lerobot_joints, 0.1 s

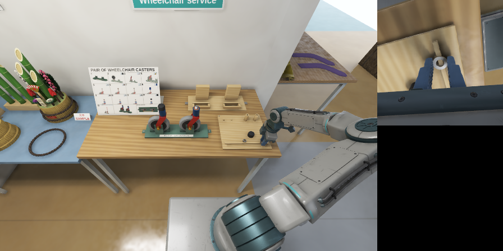R joints 67 70 52 98 -71 52 -63, 512 -273 20, 0 0 -100, -99 17 0, 22. Torso joints 601. Base. Head 0 51. Camera 0 150 799, 63 0 -78, 0 -100 0
{"j1.pos": 66.6, "j2.pos": 70.0, "j3.pos": 51.9, "j4.pos": 97.7, "j5.pos": -70.6, "j6.pos": 51.7, "j7.pos": -63.0, "grip.pos": 20, "t1.pos": 600.8, "forward.pos": 0.0, "left.pos": 0.0, "turn_left.pos": 0.0, "pan.pos": 0.0, "tilt.pos": 51.0}

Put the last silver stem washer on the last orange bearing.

{"j1.pos": 67.0, "j2.pos": 68.2, "j3.pos": 52.9, "j4.pos": 98.7, "j5.pos": -69.1, "j6.pos": 52.5, "j7.pos": -63.1, "grip.pos": 0, "t1.pos": 600.9, "forward.pos": -0.1, "left.pos": 0.0, "turn_left.pos": 0.0, "pan.pos": 0.0, "tilt.pos": 51.0}
